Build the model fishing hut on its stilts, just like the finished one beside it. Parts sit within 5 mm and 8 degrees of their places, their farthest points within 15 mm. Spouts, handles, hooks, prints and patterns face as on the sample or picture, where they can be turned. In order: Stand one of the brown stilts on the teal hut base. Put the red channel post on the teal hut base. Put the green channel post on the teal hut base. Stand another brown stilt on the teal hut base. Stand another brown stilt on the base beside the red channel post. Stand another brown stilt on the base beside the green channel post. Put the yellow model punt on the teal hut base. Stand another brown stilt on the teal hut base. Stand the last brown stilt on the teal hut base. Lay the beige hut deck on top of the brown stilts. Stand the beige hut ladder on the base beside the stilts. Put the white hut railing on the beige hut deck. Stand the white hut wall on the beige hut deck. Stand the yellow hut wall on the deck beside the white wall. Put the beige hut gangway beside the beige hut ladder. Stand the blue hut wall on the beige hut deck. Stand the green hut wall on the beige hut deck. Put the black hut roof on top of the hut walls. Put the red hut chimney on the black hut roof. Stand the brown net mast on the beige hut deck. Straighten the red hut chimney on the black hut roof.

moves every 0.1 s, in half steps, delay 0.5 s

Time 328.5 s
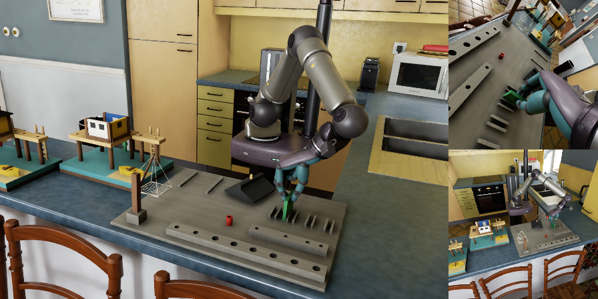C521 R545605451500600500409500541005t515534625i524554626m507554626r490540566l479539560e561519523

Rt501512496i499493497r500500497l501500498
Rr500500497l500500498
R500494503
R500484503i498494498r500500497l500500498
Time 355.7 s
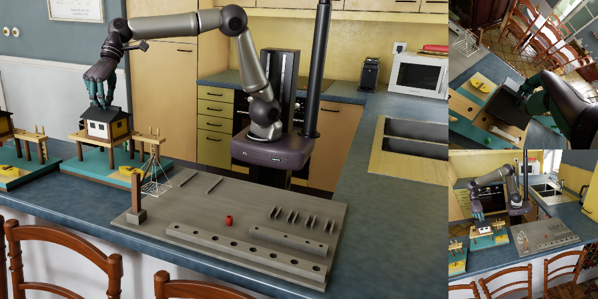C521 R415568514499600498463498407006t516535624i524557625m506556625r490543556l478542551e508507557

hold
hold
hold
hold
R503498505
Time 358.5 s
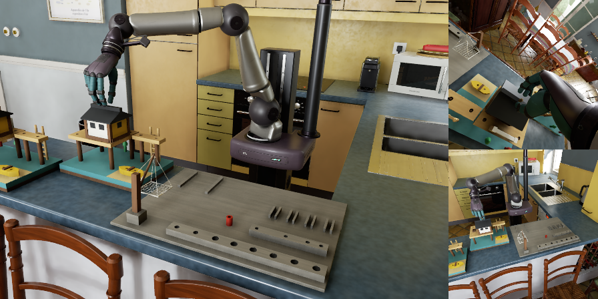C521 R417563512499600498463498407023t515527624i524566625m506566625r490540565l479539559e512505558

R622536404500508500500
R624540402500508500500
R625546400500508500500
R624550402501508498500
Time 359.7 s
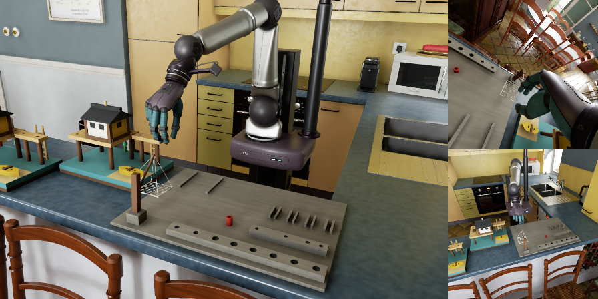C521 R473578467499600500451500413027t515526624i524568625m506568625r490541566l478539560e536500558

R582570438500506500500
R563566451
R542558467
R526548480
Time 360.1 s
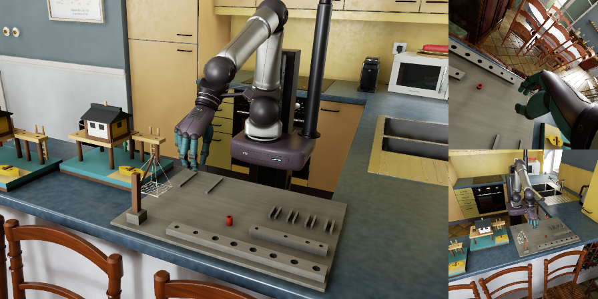C521 R493590451500600500447500415027t515526624i524568625m506568625r490541566l478539560e542503547

R512532492
R507520498
R502508501
hold
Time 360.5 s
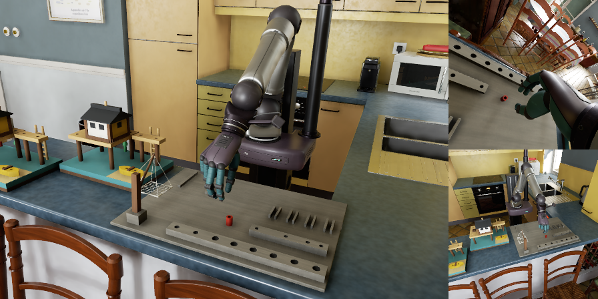C521 R506602440500600501445500417027t515526624i524568625m506568625r490541566l479539560e549508536

hold
hold
hold
hold
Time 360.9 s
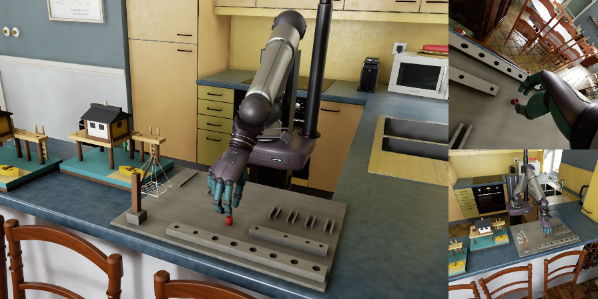C521 R509607438500600500445500417027t515526624i524568625m506568625r490541566l479539560e550510533

hold
R496498502
hold
hold
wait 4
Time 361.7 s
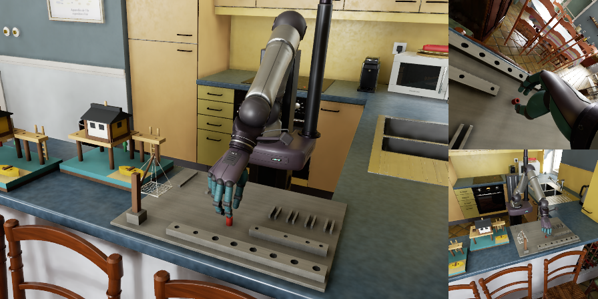C521 R509608438500600500445500417027t515526624i524568625m506568625r490541566l479539560e550510533

hold
R499504504
R499512507
R499522507
R499528507
R499530504
R499528504t500505500i500495500m500496500
R499520502
R500512503t500505500i500495500m500496500
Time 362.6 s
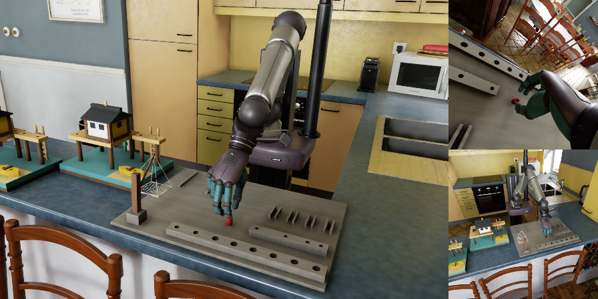C521 R509609438500600500445500417027t515526624i524568625m506568625r490541566l479539560e550510532

Rt500504500i499495500m500496500
Rt500504500i500495500m500496500
Rt500504500i500495500m500496500
Rt500504500i500495500m500496500
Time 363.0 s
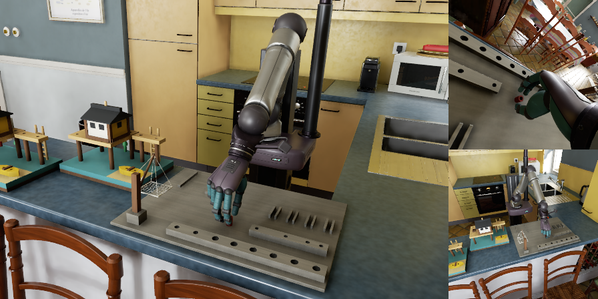C521 R509614438500600500445500417023t515528624i524565625m506566625r490541566l479539560e550512530

Rt500504500i500495500m500496500
Rt500501500i500497500m501500500
R497500503t500506498i499498499m500499499l500500499
Rt501510496i498497498m500497498r500500497l500500497
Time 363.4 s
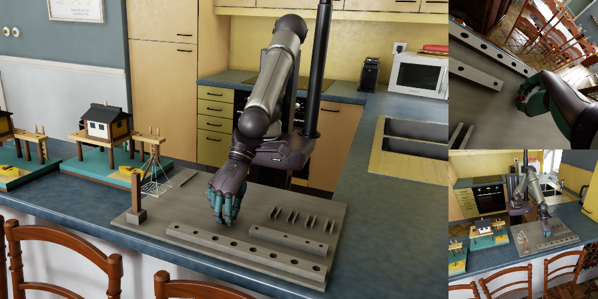C521 R509615438500600500445500417013t515533624i524560625m506562625r490541566l479539560e550512529

Rt502513495i498495497m499494497l501500497
Rr500500497
Rt501511497i499493498r500500497l501501498
Rl501500498
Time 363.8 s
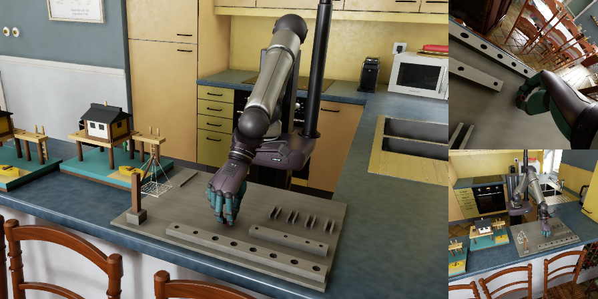C521 R509615438500600500445500417009t515534625i524556626m507560625r490541566l478539560e550512529

R500492503r500500497l500500498
R500482503r500500497l500500498
R495468506498502499500
R487452513r500501497l500501498
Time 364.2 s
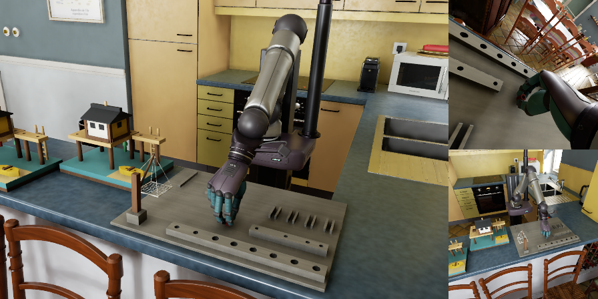C521 R508615439500600500445500417006t515537624i524557625m506559625r490540563l479540557e550512529

R470438524500504500500
R453426539500506500500
R436418554500508500500r499501499l500501498
R419414568500510500500
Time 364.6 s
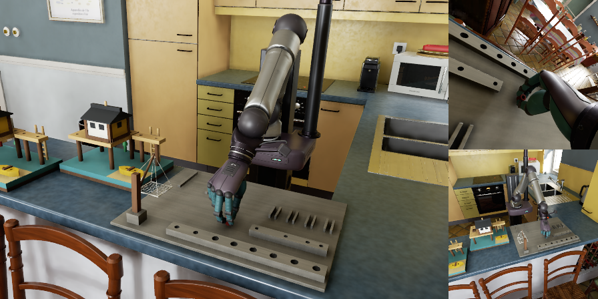C521 R509614439500600500445500417006t515536624i524556626m506559625r490540560l479540554e550512530

R404412580500510500500
R395414588500510500500r500501499
R390416594500512500500
R389418595500512500500
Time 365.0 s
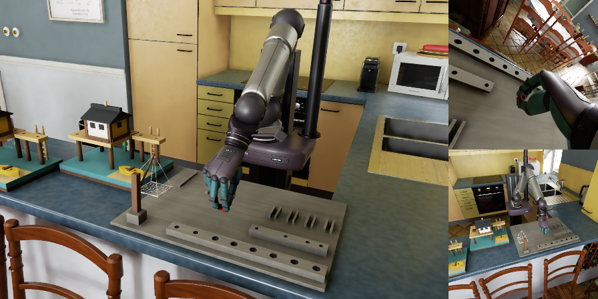C521 R503604443500600500442500418006t515536624i524556626m506559625r490541557l479541552e547506539

R386422596500512500500
R383424596500512500500
R382428597500514500500
R382430600500514500500
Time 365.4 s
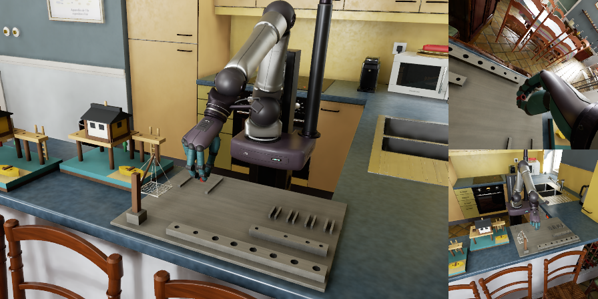C521 R487589455500600499438500422006t515536624i524556626m506559625r490542556l478542551e542501551

R382432600500514500500
R380436601500514500500
R380440601502514501500
R380444601502514501500
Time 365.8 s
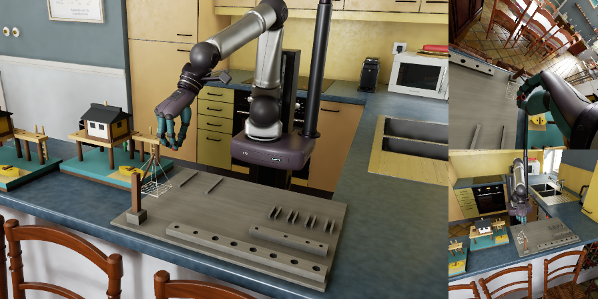C521 R471578469500600499433500426006t515536624i524556626m506559625r490543556l478542551e539499558

R384450599500512500500
R389458595500512500500
R399468586500510500500
R414480574500510500500
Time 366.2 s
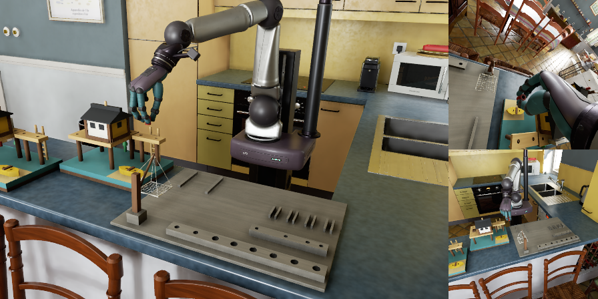C521 R448565488500600499426500433006t515536624i524556626m506559625r490543556l478542551e535499561

R431494560500508500500
R451506545
R469512529500504503500e483508486
R486512514
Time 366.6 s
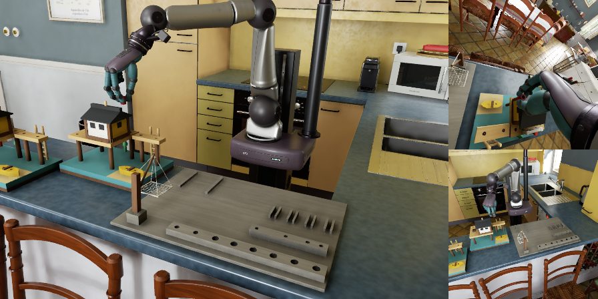C521 R428557504500600500421500438006t515536624i524556626m506559625r490543556l478542551e528501558

R495508506
hold
hold
hold
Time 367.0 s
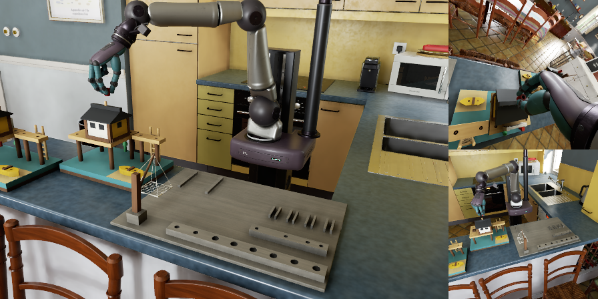C521 R417556513501600500419500441006t515536624i524556626m506559625r490543556l478542551e522502556

hold
hold
hold
hold
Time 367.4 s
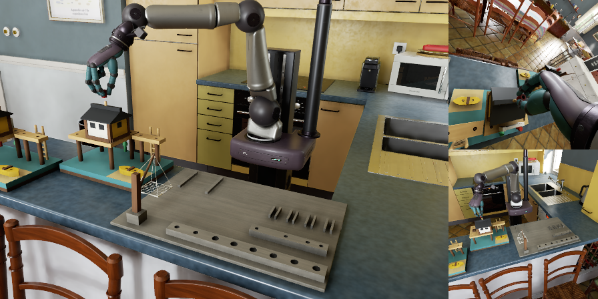C521 R415557514499600500418499442006t515536624i524556626m506559625r490543556l478542551e521503555

R504500501
hold
hold
R503498503
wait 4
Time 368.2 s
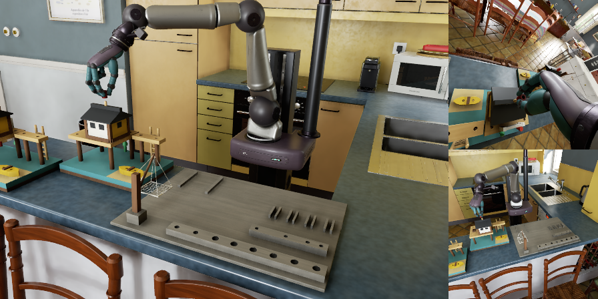C521 R415558514499600500418499442006t515536624i524556626m506559625r490543556l478542551e522503555

hold
R502504504496500499500
R503510505493500499500
R503514505t503511497i498493497m500495499
R502514504
R503514503
R502514504
R500510503
R502510501
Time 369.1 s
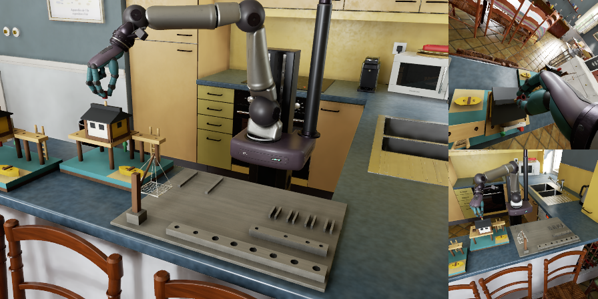C521 R416559515500600498418499442006t515536624i524556626m506559625r490543556l478542551e522502556

R502510501500500500500
hold
Rt501511496m500496498
hold
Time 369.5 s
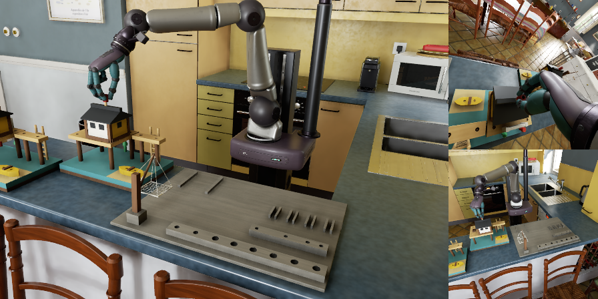C521 R416561515500600497418498442006t516536624i523556625m506559625r490543556l478542551e522502556

hold
R502502501t500506498i499497499m500498499
R502498501t500500501i500500501m500500501
R502496501t500498500i500502500m500502500
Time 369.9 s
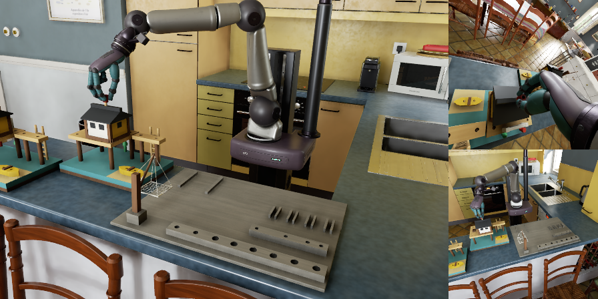C521 R416561515499600496418497442006t516536624i523556625m506559625r490543556l478542551e522502556

R500496503t500496500i500504500m500504500
R500488503t500492500i501512500m500509500r500499502l500499501
R500478503t500492500i500510500m500509500r500497503l501498505
R499470502t500495500i500506500m500504500r500498506l500499504
R497468500r500499504l501498504
R489474494i500499500l500499504
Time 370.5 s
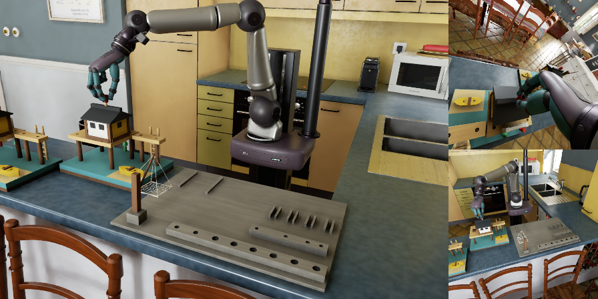C521 R416561515499600497418498442009t515534625i524558626m506560625r490543556l478542551e522502556

R480484489r500500502l501499504
R479496488r500500502
R482506490r500500502
R491512495r500500502l500500501
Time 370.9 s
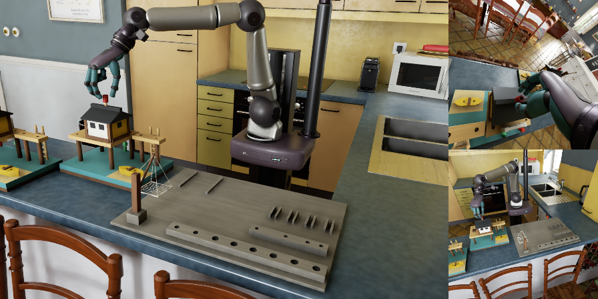C521 R416558515499600497418498442026t515527625i524568626m506569625r490540559l478540554e522502556

R497516500r500500502
R502518501r500500502
R503524503
R502528501t500502500
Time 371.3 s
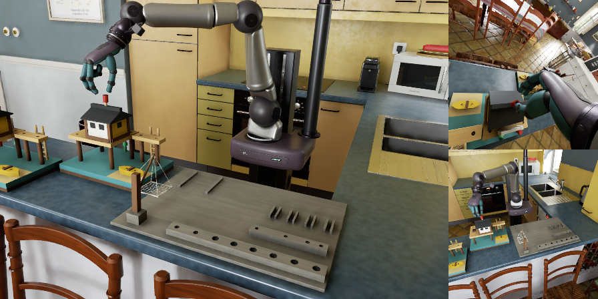C521 R413555513500600497418498442025t515526624i524567626m506567625r490540563l479539558e519503554

R502530501t500504500
R500534500t500505499
R501536498t501507499
R500534497t501508499
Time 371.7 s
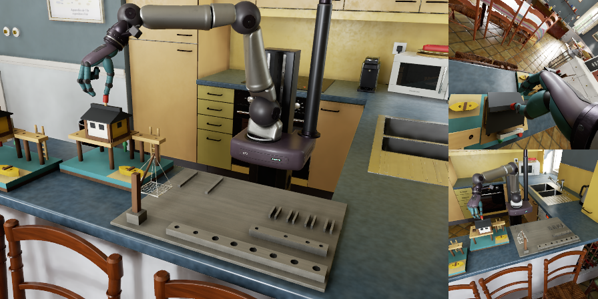C521 R412557512499600497418498442027t515525625i524567626m506567625r490540565l479539559e518504553

Rt502509499
hold
Rt503509499
Rt503509500
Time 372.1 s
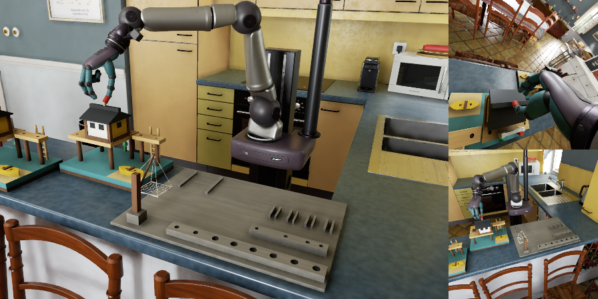C521 R412559513500600497418498442030t514522625i524567626m506567625r490540566l479539559e518504553

Rt504510500
hold
R495522493
R492508491t504509499
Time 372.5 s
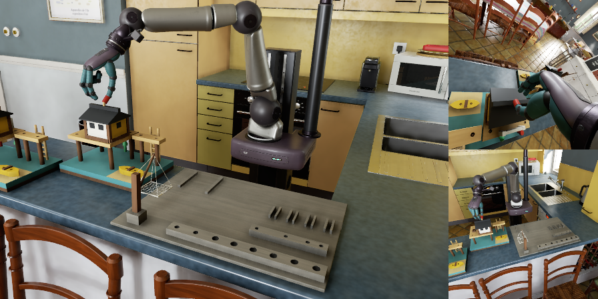C521 R413560513500600497418498442028t513524624i524567626m506567625r490540566l479539559e518504553

R490502490
hold
Rt502505499
Rt500503499
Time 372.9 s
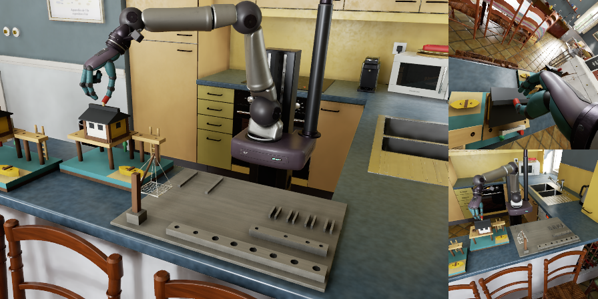C521 R413559513500600497418498442026t514526625i524567626m506567625r490540566l479539559e518504553

hold
Rt499501500
Rt499501500
Rt499500500
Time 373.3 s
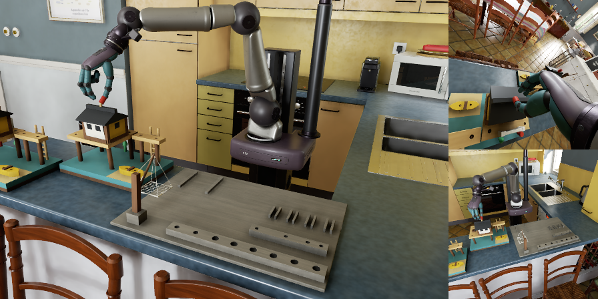C521 R412559512500600497418498442021t517531624i524567626m506567625r490540566l479539559e518504553

Rt499500500
Rt498499500
hold
Rt499499500
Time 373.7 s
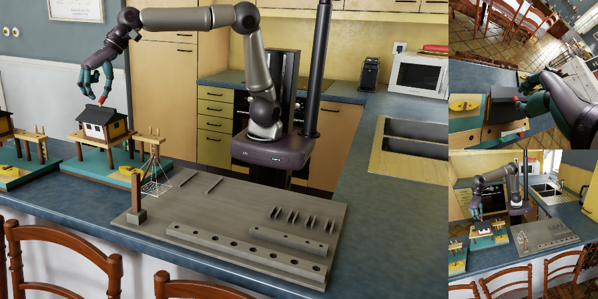C521 R411559512500600497418498442021t517530624i524567626m506567625r490540566l479539559e518504553

hold
hold
hold
hold
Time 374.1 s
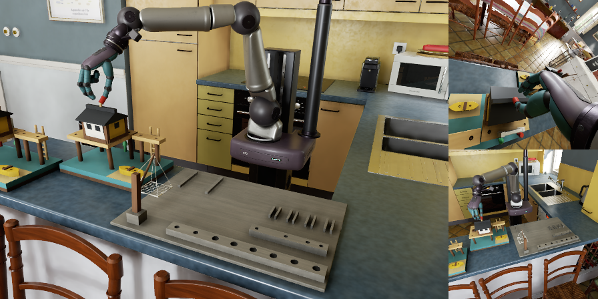C521 R411559512500600497418498442023t515528624i524567626m506567625r490540566l479539559e518504553

hold
hold
hold
hold
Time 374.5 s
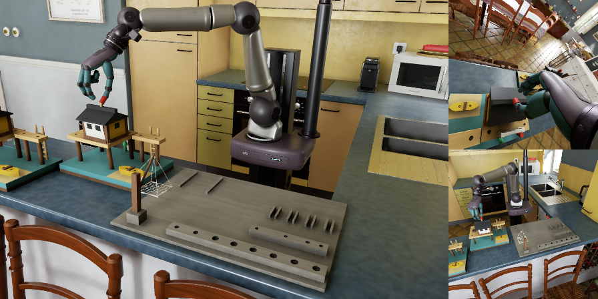C521 R411559512500600497418498442025t515527624i524567626m506567625r490540566l479539559e518504553

hold
R502500501
R502496501t500502500i500499500
R500488500m500498500
